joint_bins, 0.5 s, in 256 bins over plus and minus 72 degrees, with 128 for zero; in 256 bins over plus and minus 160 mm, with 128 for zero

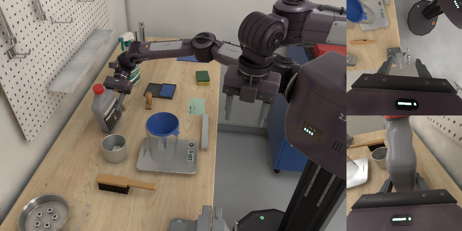R joints 97 81 -119 38 -37 69 -134, 488 -688 1001, 71 45 -54, 54 -84 0, 56. L joints 167 -12 -126 76 -50 85 -142, 393 -96 1297, 0 0 -100, -55 83 0, 64. Torso joints 730. Camera 833 223 1739, -45 -62 -64, -81 59 0

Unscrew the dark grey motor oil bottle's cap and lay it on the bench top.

99 132 152 128 151 135 143 109 128 128 128 128 128 128 128 148 128
